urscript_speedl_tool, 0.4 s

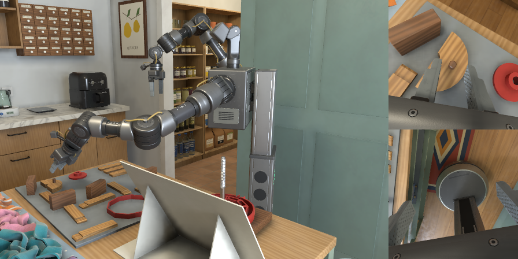R -202 208 1781, 0 100 0, 28 0 96, 110. L -573 465 1311, -61 74 29, 43 0 90, 32. Base. Camera 563, 0 22 97, 100 0 0

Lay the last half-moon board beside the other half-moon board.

speedl(in_tool([0.003, 0.004, 0.001, 0.00, 0.00, 0.00]), a=5) # right
rq_move(0) # right
speedl(in_tool([-0.004, 0.003, 0.028, 0.00, 0.00, 0.00]), a=5) # left
rq_move(181) # left
set_base([0.000, 0.000, 0.000])
